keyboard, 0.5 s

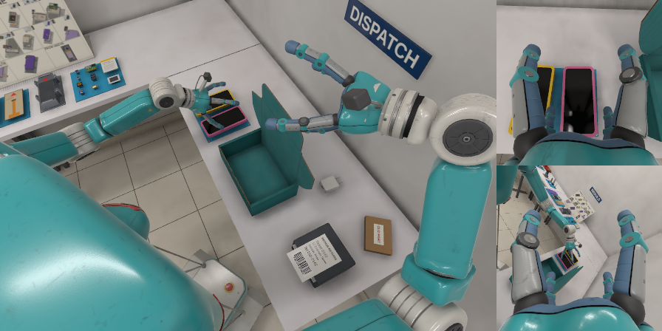R 57 304 306, -82 21 53, 54 4 84, 126, tips 0 -73 123, 72 0 123, 0 72 123, -72 0 123. L -131 690 650, 68 65 35, 73 -55 -41, 126, tips 0 73 123, 73 0 123, 0 -73 123, -73 0 123. Base. Camera 792, -5 86 51, 100 6 0

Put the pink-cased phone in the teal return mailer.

L> d17 f37 w12
